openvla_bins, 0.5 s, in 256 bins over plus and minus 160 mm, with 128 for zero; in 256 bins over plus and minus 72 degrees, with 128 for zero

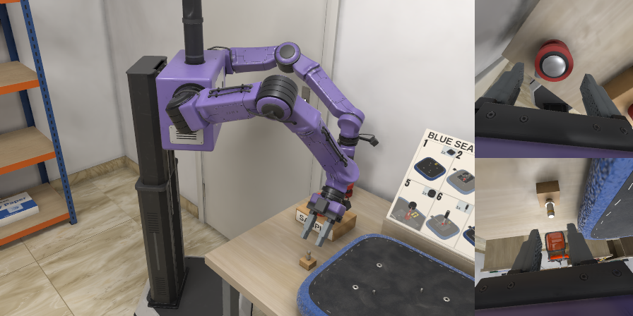R 215 231 1234, -43 90 -5, 74 32 -60, 40. L 391 55 1573, 1 88 47, -27 46 -85, 86. Base. Camera 883, 0 -88 -47

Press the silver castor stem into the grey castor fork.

124 154 137 127 128 128 108 128 128 128 128 128 128 232 128 128 128
